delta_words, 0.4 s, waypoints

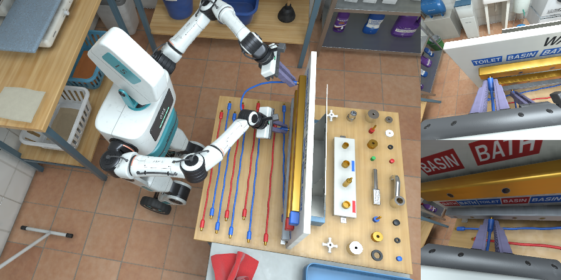R 220 1283 650, 64 75 17, -16 34 -93, 16. L 235 1070 753, 63 77 -11, -17 0 -99, 16. Base. Camera 2159, -7 90 43, 100 8 0

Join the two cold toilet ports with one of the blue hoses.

R right 6 up 1 near 4 cw 1 tipright 1 close 16 L right 21 up 1 away 1 tipnear 12 close 15 B500500500
